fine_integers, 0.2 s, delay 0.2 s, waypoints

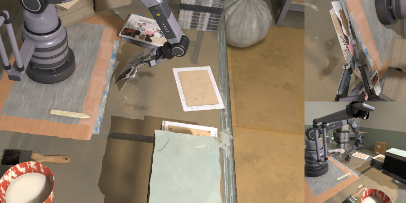R 369 -30 110, -71 16 -69, -67 16 72, 1. Camera 429 -1040 1094, 1 64 -77, 99 9 8
36932,-2954,10999,15619,-19644,-8417,149

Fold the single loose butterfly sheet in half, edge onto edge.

36933,-2953,11599,14791,-18613,-9581,0
